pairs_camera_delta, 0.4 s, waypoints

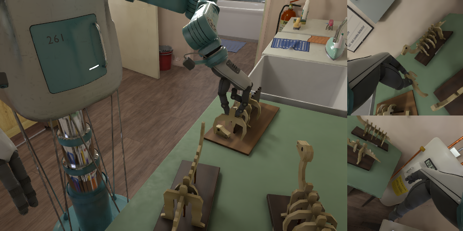R -278 121 462, 0 85 53, 76 34 -55, 96, tips 15 -12 123, 21 106 124, 4 106 125. L 158 -14 718, 0 84 54, -94 -19 30, 3, tips 15 -35 124, 16 -60 125, 7 -45 63. Base. Camera 1446, 0 -85 -53

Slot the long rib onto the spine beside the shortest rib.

R: position x=+0 y=+0 z=+0 | L: position x=-108 y=+86 z=-83 rotation rx=-0.4 ry=-2.7 rz=-2.0 grip=-3 thumb thumb_x=+1 thumb_y=-13 thumb_z=-4 index index_x=+2 index_y=+13 index_z=-5 middle middle_x=+0 middle_y=+1 middle_z=+1
